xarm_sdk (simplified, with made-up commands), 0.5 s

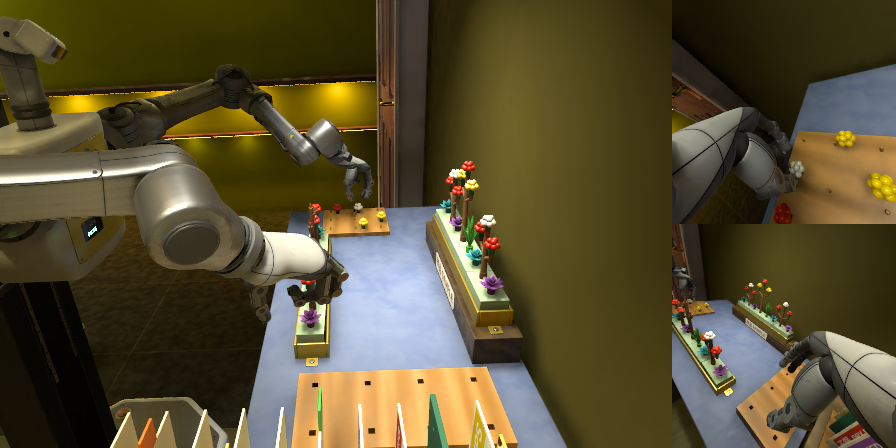R 569 -386 230, -6 33 -94, 91 40 8, 69, tips 12 9 134, 26 93 136, 7 93 135, -11 43 71. L 686 420 55, 0 0 -100, -73 -68 0, 36, tips 14 -25 134, 26 -77 136, 6 -77 135, -11 -43 71. Base. Camera 640 -918 586, -2 91 -42, 100 0 -5
right.set_servo_cartesian([568.7, -385.7, 230.1, 175.3, -19.0, 115.0])
right.set_gripper_position(562)
right.move_thumb(11.7, 8.6, 134.1)
right.move_index(25.8, 93.2, 136.0)
right.move_middle(6.7, 93.5, 135.4)
right.move_ring(-11.0, 43.2, 71.2)
left.set_servo_cartesian([685.7, 419.6, 54.6, 180.0, -0.1, -47.2])
left.set_gripper_position(297)
left.move_thumb(14.3, -24.8, 134.0)
left.move_index(25.6, -77.2, 135.8)
left.move_middle(6.4, -77.2, 135.4)
left.move_ring(-10.6, -43.1, 71.5)
base.move(0.0, 0.0, 0.0)

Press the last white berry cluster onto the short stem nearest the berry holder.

right.set_servo_cartesian([568.9, -385.5, 230.0, 175.3, -19.1, 115.0])
right.set_gripper_position(563)
right.move_thumb(11.3, 8.5, 134.1)
right.move_index(25.8, 93.3, 136.0)
right.move_middle(6.7, 93.4, 135.4)
right.move_ring(-11.1, 44.0, 70.7)
left.set_servo_cartesian([685.7, 418.1, 53.3, 180.0, -0.2, -47.2])
left.set_gripper_position(296)
left.move_thumb(14.5, -25.4, 134.4)
left.move_ring(-10.6, -43.0, 71.5)
